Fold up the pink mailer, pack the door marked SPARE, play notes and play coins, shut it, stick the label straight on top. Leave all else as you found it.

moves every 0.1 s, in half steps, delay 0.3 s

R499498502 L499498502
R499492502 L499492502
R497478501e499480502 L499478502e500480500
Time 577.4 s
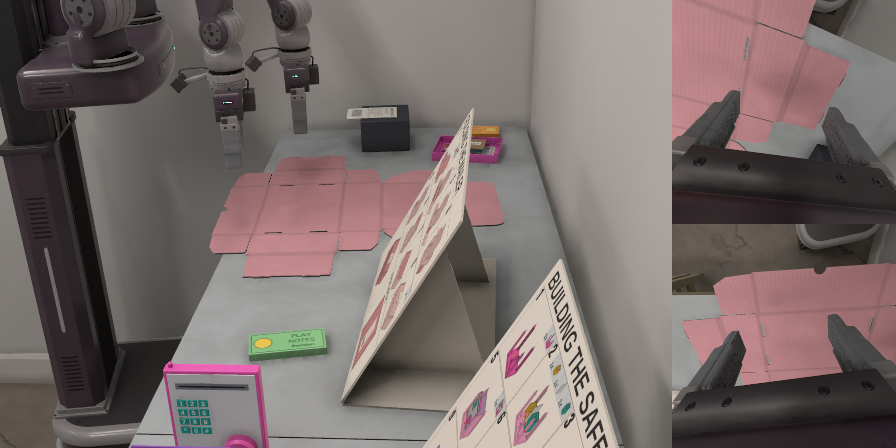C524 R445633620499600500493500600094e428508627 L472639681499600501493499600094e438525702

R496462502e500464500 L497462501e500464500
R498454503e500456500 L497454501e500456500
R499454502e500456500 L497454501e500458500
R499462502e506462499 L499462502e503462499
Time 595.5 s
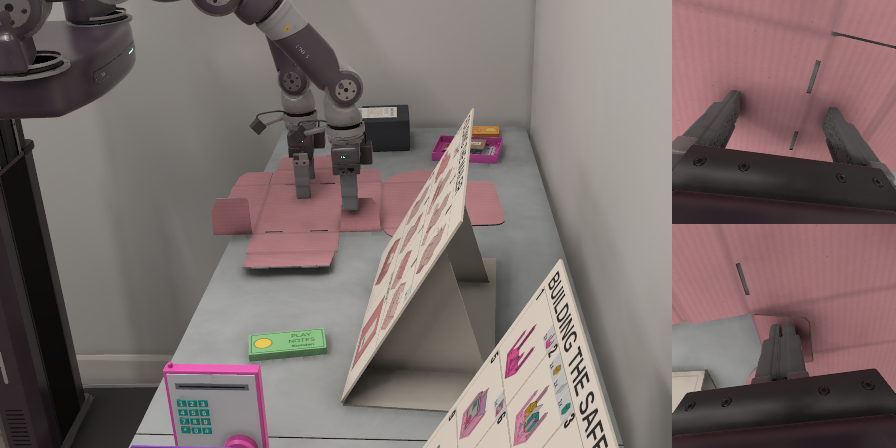C524 R496654614502600500504499600008e447545604 L474666659500600500505500600094e449543665

R497486519511428491500
R499490523511428491513
R499494523511428491500
R499498523511428491513
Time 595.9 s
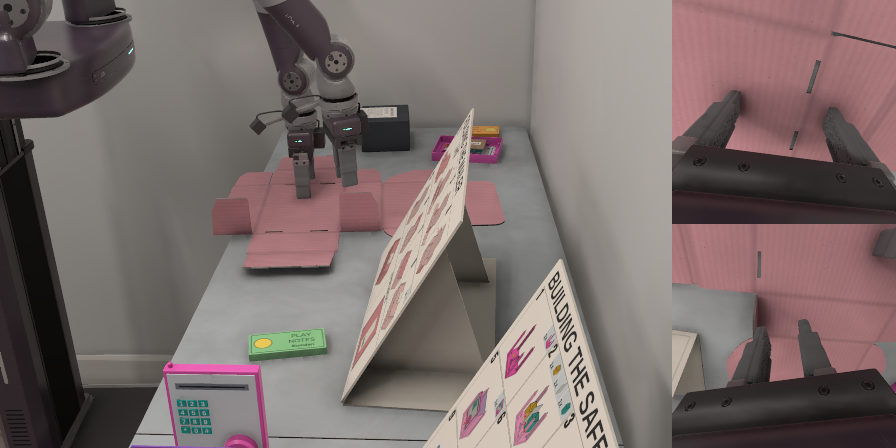C524 R495644616505600508463494593034e445536602 L474666659500600500505500600094e449543665

R496504524511428491500
R495516526512428489508
R499542528513430484500
R500566529511434483500
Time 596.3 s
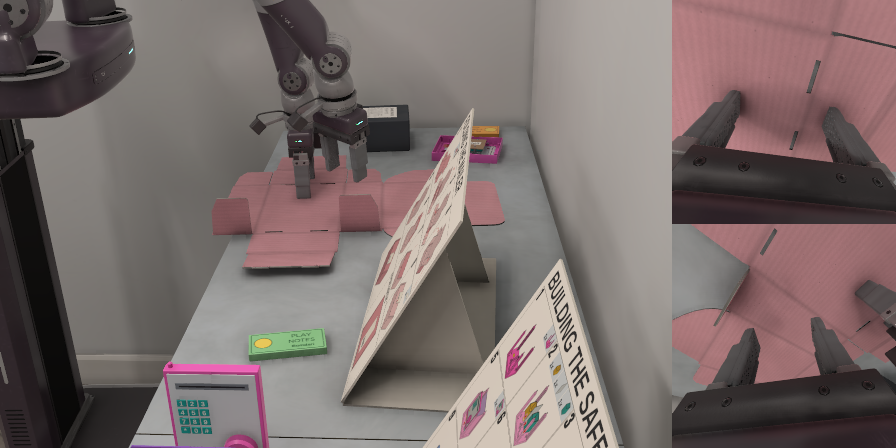C524 R495643621504598520420491560060e445538601 L474666659500600500505500600094e449543665

R497576522509454487500
R498572513505474492500
R498552506503490495500
R499530502502498497503
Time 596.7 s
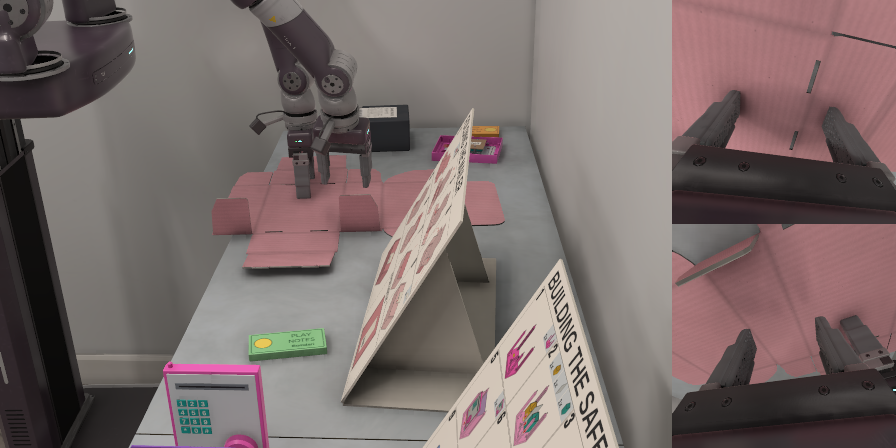C524 R495656627501595530401498511068e446551601 L474666659500600500505500600094e449543665

R500516500
R498512499
R500510500
R500512500498500499500 L497506501
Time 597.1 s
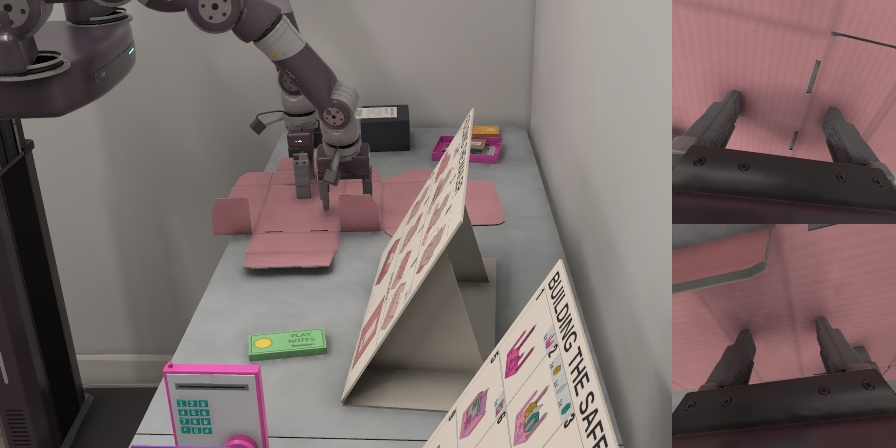C524 R495664628502595532400500506071e446560601 L474666659500600500505500600094e449543665

L497494501
L499478504500500500461
L521462519
L543456536500502500460
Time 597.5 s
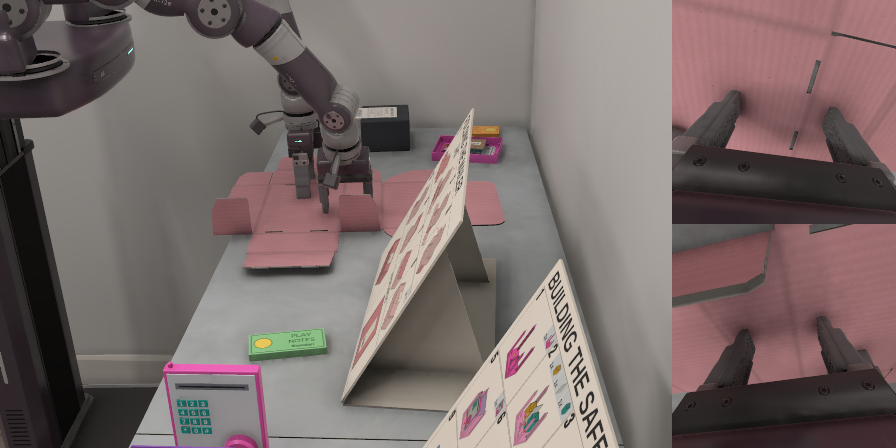C524 R495665628501595531400499506072e446561601 L474665659500600500505500600094e448543665

L560460551500502500466
L565470562500500500470
L566488567
L565506572502500501491
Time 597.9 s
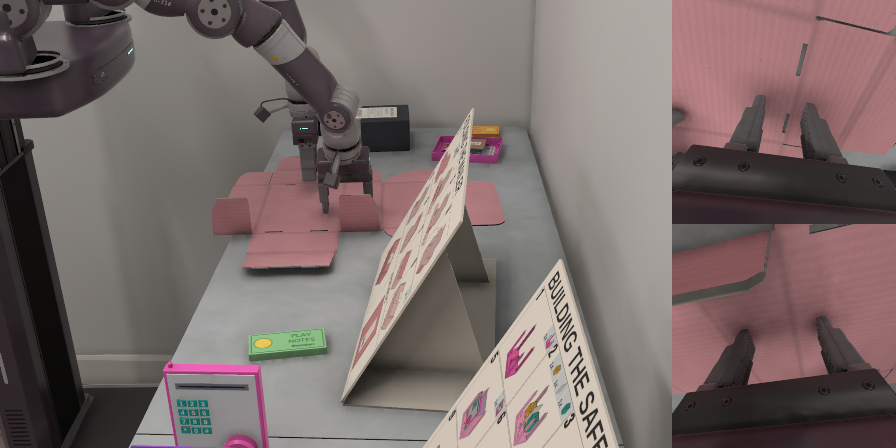C524 R495665628501595531400499506072e446561601 L480658665500600500506500600025e450538671

L566514574
L560516568
L536510543
L512504515
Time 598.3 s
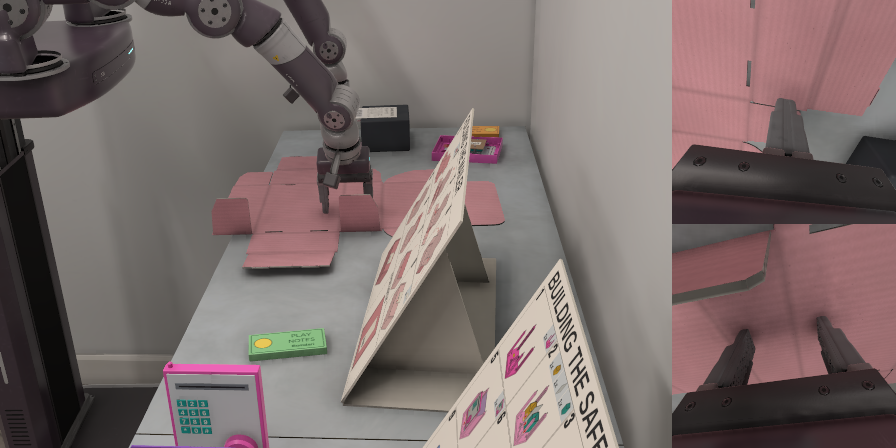C524 R495665628501595531400499506072e446560601 L494657680499600500506500600000e453545682

hold
hold
hold
hold
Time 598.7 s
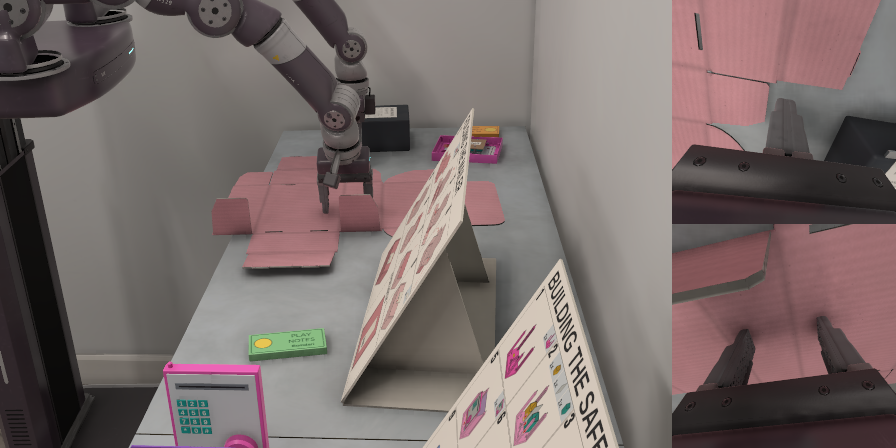C524 R495665628501595531400499506072e446560601 L500658687499600500506500600000e454550686

L501500498
hold
L501500498
hold
hold
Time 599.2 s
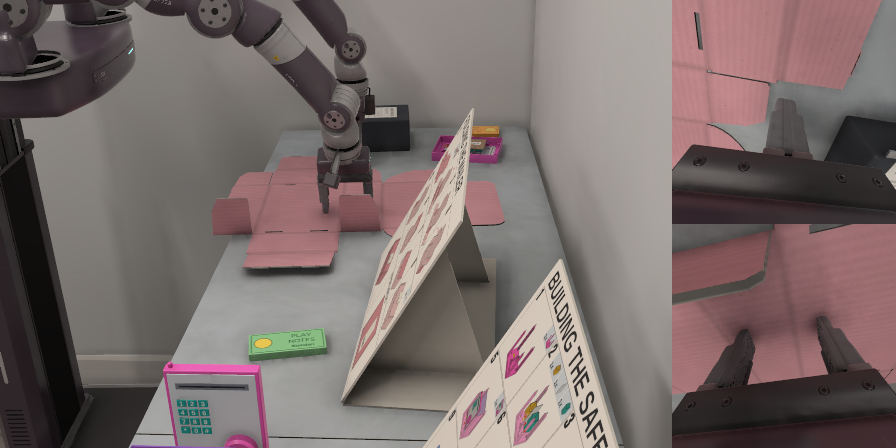C524 R495665628501595531400499506072e446560601 L500659687500600500506500600000e454550686

L498524496
L499544494498500499500
L499542494
L499526494
L499510490
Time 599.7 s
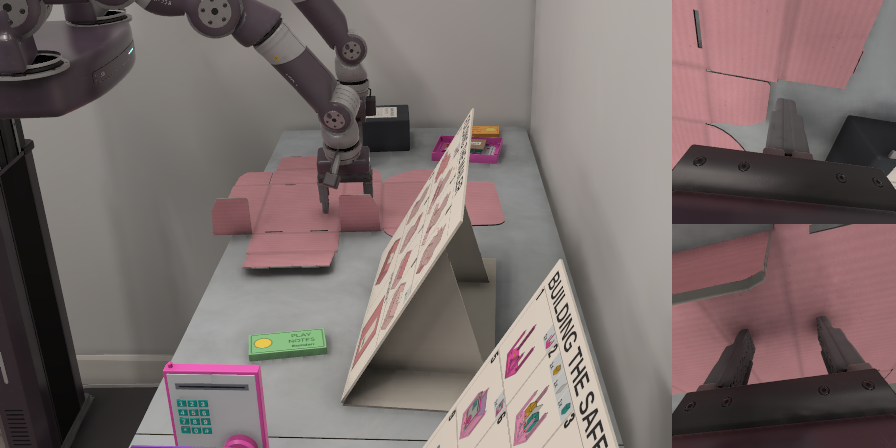C524 R495665628501595531400499506072e446560601 L500662687499600500506500600000e454555685

L498502489
L498502489
L498502489
L498498492500500500500
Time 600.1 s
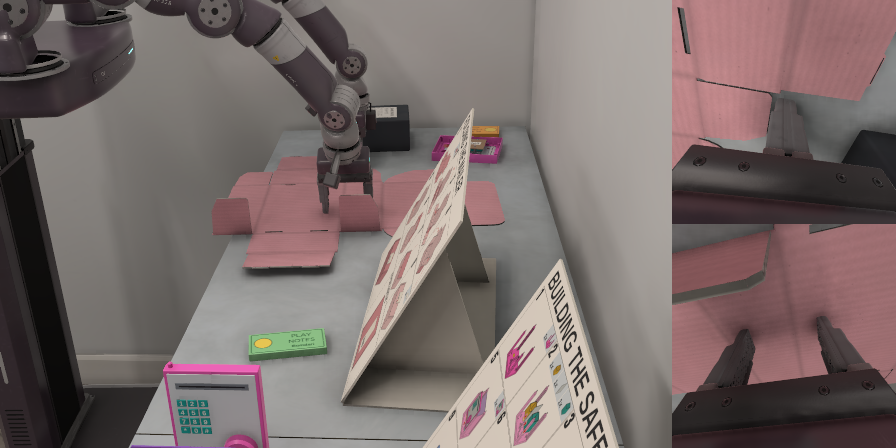C524 R495665628501595531400499506072e446561601 L501666685500600500506500600000e454558684

L499492494
L497486493
L498480492
L498476489
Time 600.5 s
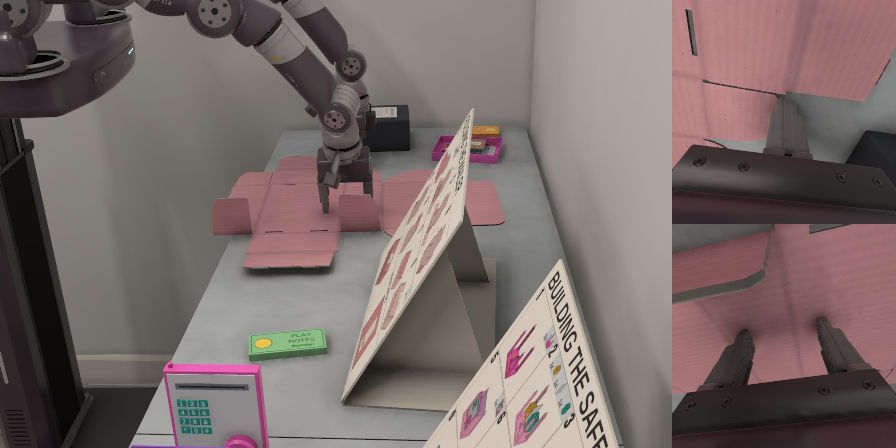C524 R495665628501595531400499506072e446560601 L501666685500600500506500600000e454557684

L498474484
L497470479
L496466473
L495468468
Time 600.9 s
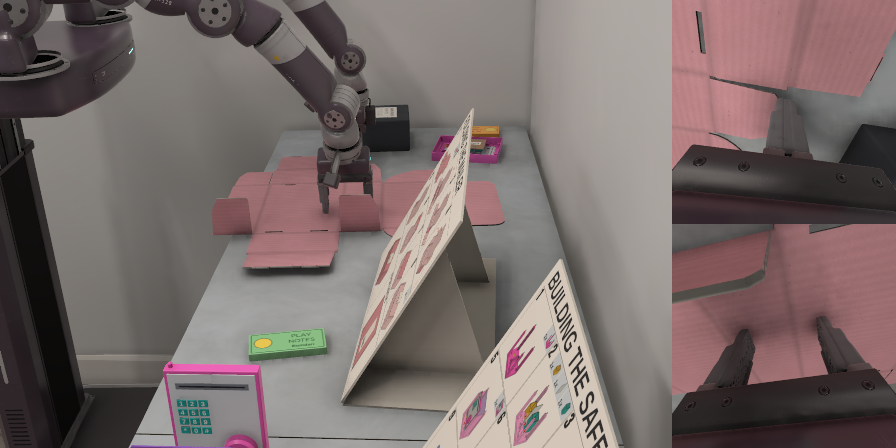C524 R495665628501595531400499506072e446560601 L501662684501600501506499600000e454552683

L494474465
L495482461
L495490456
L493502452
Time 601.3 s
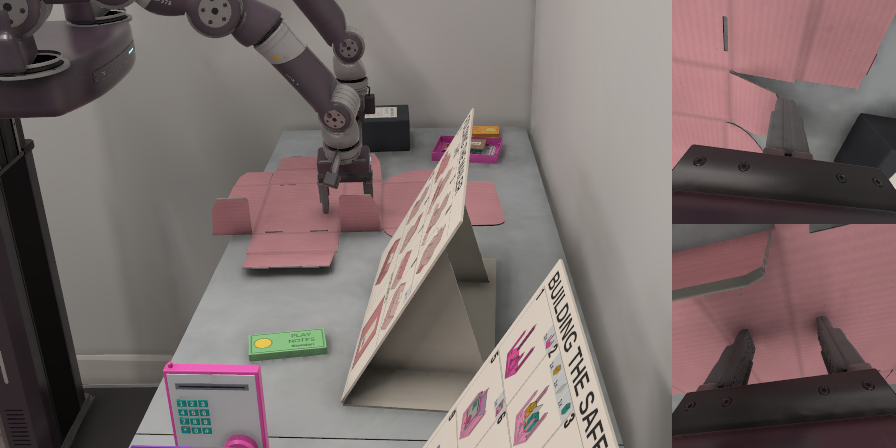C524 R495665628501595531400499506072e446561601 L500654680501600501506499600000e453545680

L496506452
L494508451
L496508447
L496518445
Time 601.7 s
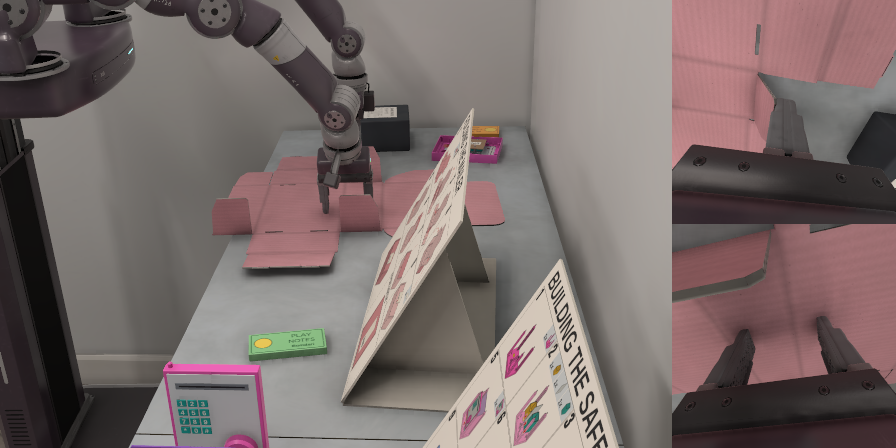C524 R495665628501595531400499506072e446560601 L500653671500600500506500600000e453544674

L496532445
L495548453
L498554467
L498536484
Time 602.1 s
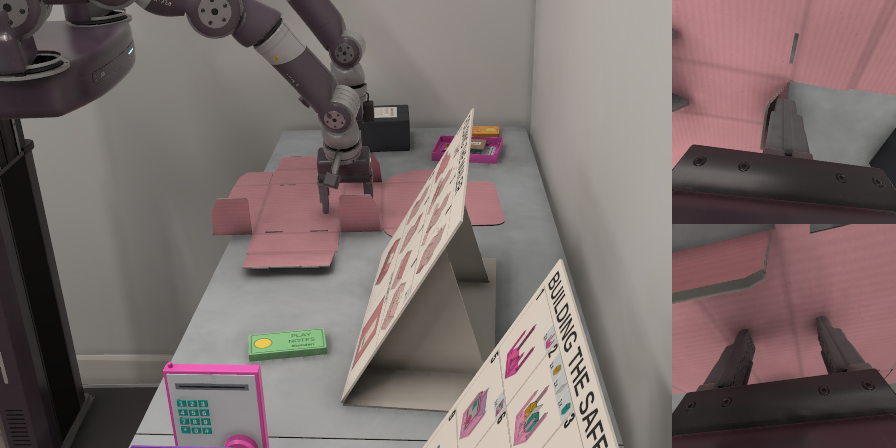C524 R495665628501595531400499506072e446560601 L499656659500600500506500600000e452549667

L499506494
L499462502
L498422511
L494406532
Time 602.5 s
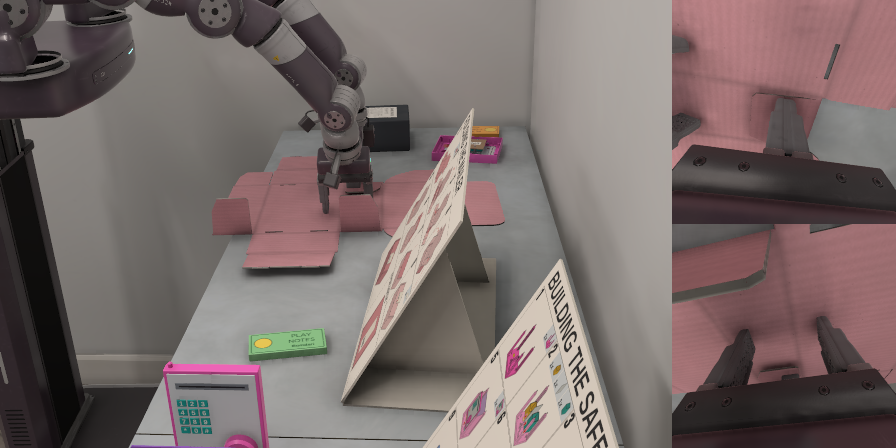C524 R495665628501595531400499506072e446560601 L498664654500600500506500600000e452556665

L487416556
L477446590
L466480617
L454504625
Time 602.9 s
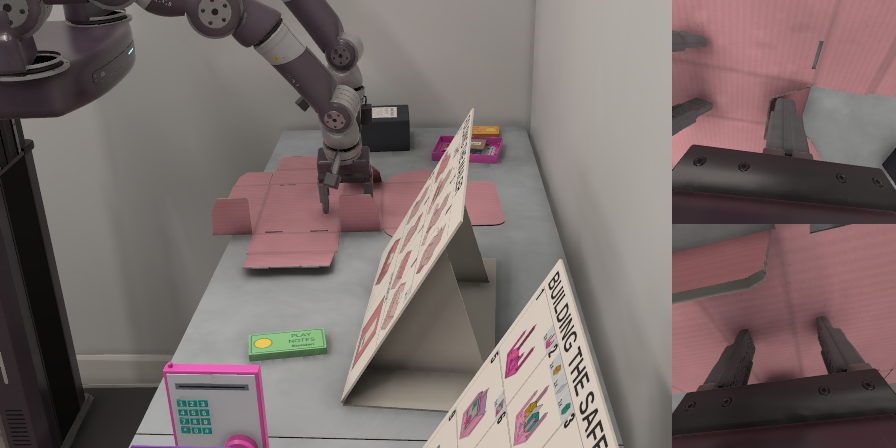C524 R495665628501595531400499506072e446561601 L497649658501600500506500600000e451538669

L446518622
L441526619
L443530616
L462548612
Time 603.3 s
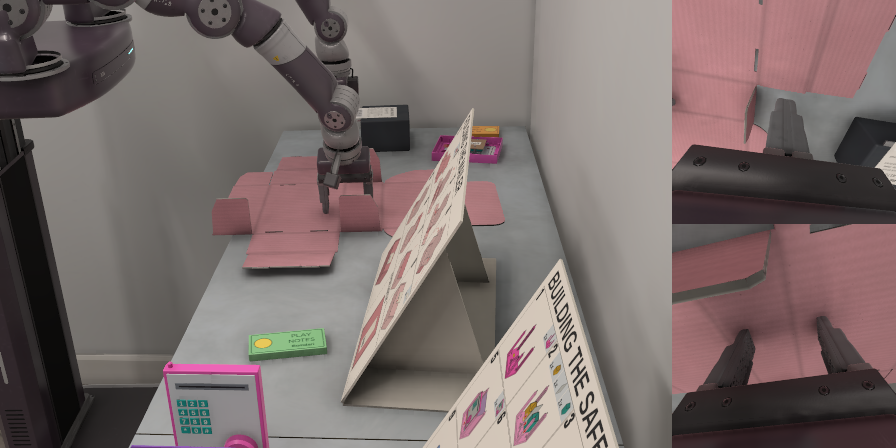C524 R495665628501595531400499506072e446561601 L489646682501600499506501600000e449531685

L483564599
L493546562
hold
hold
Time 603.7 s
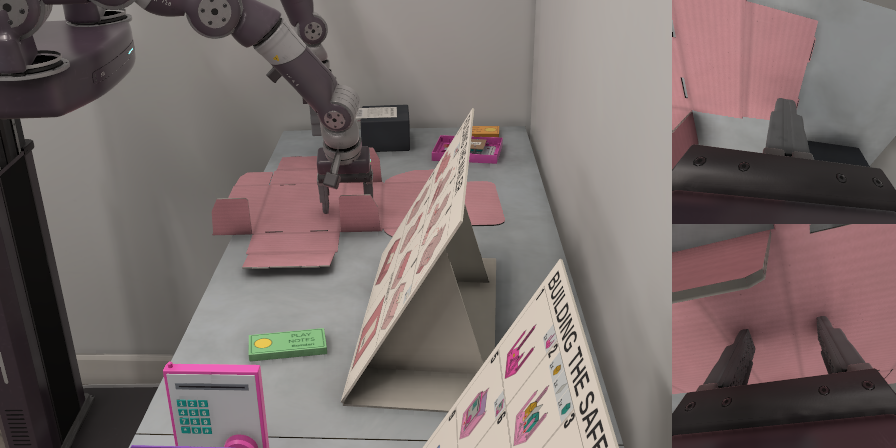C524 R495665628501595531400499506072e446560601 L479655705500600499506501600000e448537701

L500498500
L502502501
L501520498503500499500
L502538494
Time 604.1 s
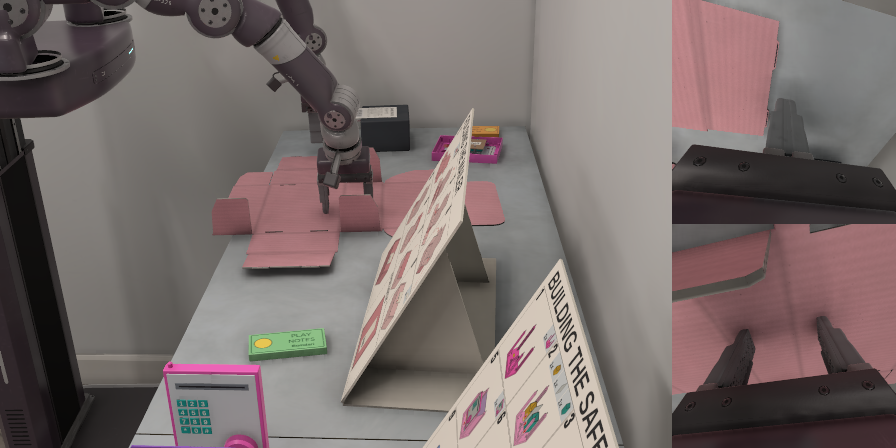C524 R495665628501595531400499506072e446561601 L479659710500600499506501600000e448539703

L500538493
L500524493
L499510490
L499502490
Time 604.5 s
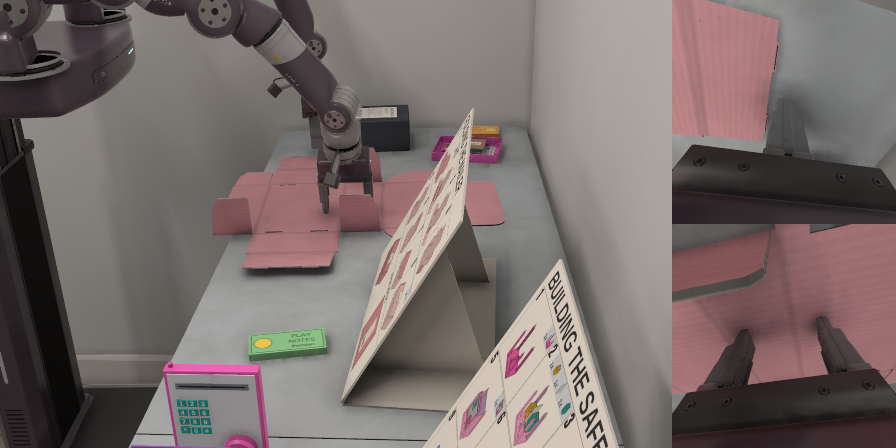C524 R495665628501595531400499506072e446560601 L479664710500600500506500600000e449545702

L499502490
L499500490
L498496492
L499492494
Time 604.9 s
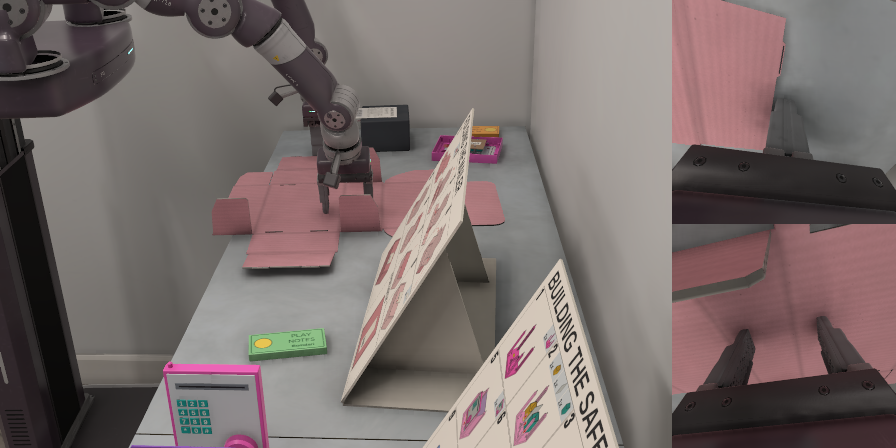C524 R495665628501595531400499506072e446561601 L479666709500600501506499600000e449546701

L499486494
L499482494
L498478492
L498476489
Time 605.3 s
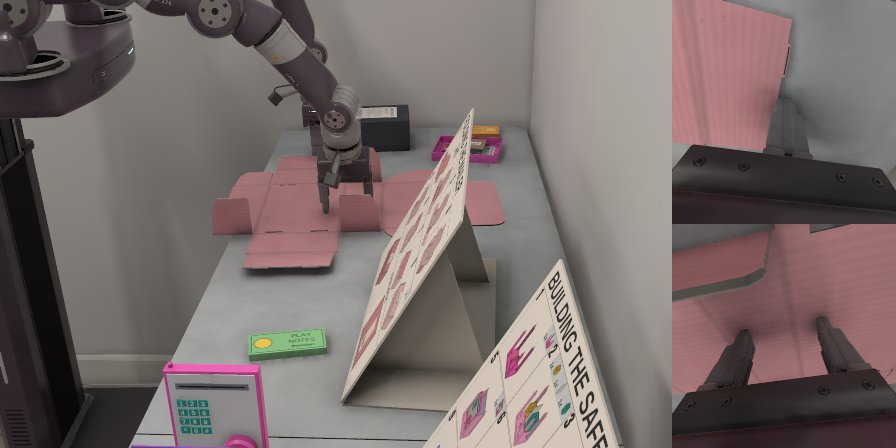C524 R495665628501595531400499506072e446560601 L479665708500600501506499600000e449545700

L498472484
L498468482
L497466476
L497468472
